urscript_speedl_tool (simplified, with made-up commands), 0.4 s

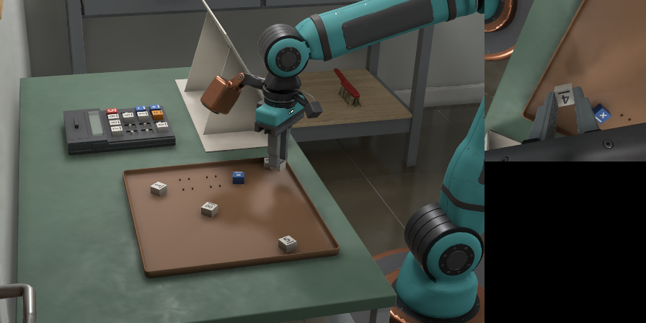R 85 734 1421, 0 100 0, -55 0 -84, 22. Base. Camera 791, 1 46 89, 100 -2 0

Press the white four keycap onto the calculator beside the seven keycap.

speedl(in_tool([-0.173, 0.023, -0.048, 0.00, 0.01, -0.44]), a=5)
rq_move(255)
set_base([0.000, 0.000, 0.000])
